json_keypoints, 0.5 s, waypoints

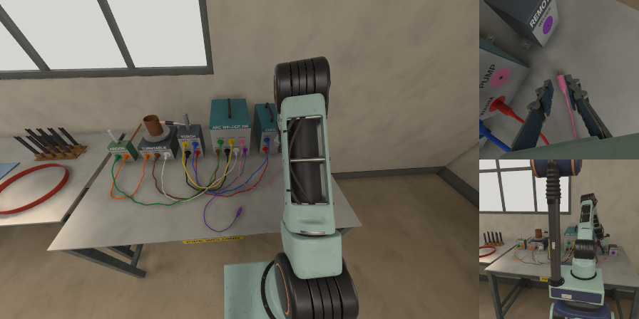R 615 -176 852, 30 -29 -91, -70 -72 0, 26. Base. Head -4 46. Camera 0 129 1481, 69 -5 -72, -7 -100 0
{"arm": {"points": [578.7, -140.7, 961.4, 630.7, -159.0, 852.3, 598.4, -192.4, 852.4]}, "base": [0.0, 0.0, 0.000], "head": [-0.071, 0.802]}

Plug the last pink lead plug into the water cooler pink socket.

{"arm": {"points": [576.7, -143.0, 914.5, 629.2, -159.8, 805.4, 597.9, -194.1, 805.5]}, "head": [-0.068, 0.801]}
